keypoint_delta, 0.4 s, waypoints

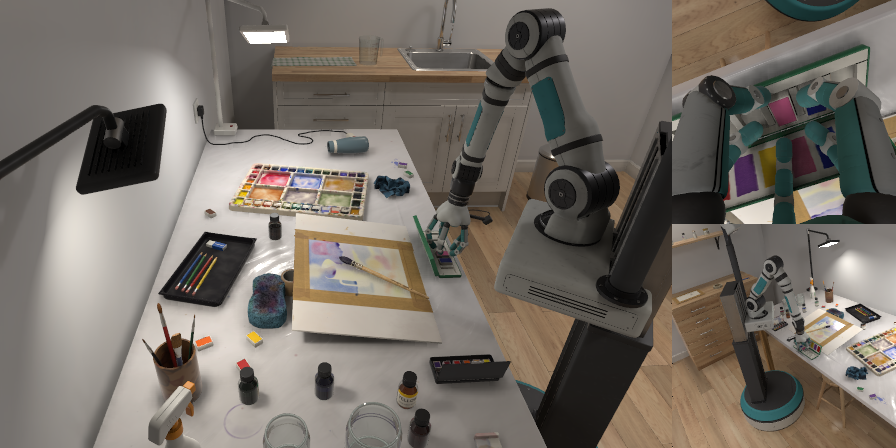R 355 851 1192, -13 98 -14, -92 -17 -36, 47, tips 0 -33 146, 31 -10 146, 18 24 146, -18 25 146, -29 -9 146. Base. Camera 891, 2 55 84, 100 -3 0

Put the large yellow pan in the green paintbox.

R475421473506500502494499505t500499500i501500500m502503501r498503501l497499501 B500500500
